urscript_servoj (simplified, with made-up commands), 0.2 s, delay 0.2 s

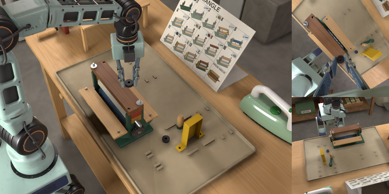R joints -16 -1 -15 110 0 71 -64, 399 5 280, 0 1 -100, 90 -43 -1, 27. Torso joints 368. Base. Camera -9 -695 1112, 37 55 -75, 83 -56 0
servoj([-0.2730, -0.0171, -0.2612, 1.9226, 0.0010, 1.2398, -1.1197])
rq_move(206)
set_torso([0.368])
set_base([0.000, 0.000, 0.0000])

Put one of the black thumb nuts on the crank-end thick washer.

servoj([-0.2107, 0.0386, -0.3156, 1.9367, 0.0087, 1.1669, -1.3997])
rq_move(255)
set_base([0.000, 0.000, 0.0001])
